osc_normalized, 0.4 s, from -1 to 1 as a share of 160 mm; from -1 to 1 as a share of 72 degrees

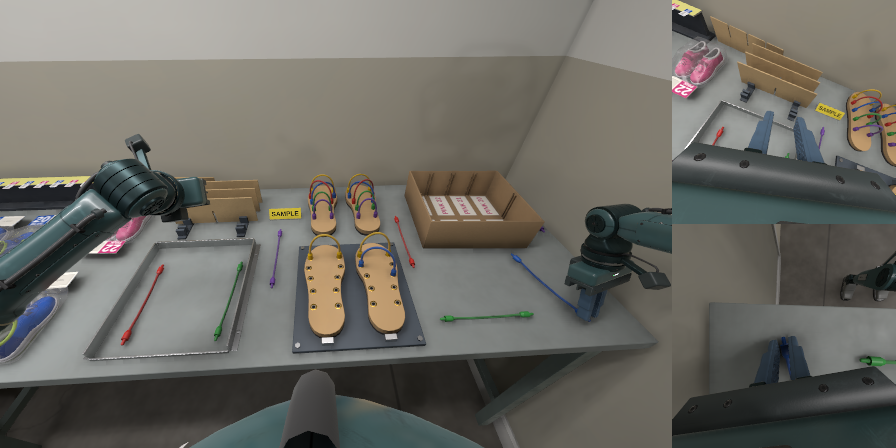R 374 -567 27, -35 -9 -93, -25 97 0, 14. L 582 268 214, 76 12 -63, 17 -98 2, 30. Base. Camera 113 -6 538, 75 -5 -66, -7 -100 0

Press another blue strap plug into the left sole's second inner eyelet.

[0.008, 0.006, 0.032, 0.000, 0.000, 0.000, 0.61, 0.000, 0.000, 0.000, 0.000, 0.000, 0.000, 0.46, 0.000, 0.000, 0.000]
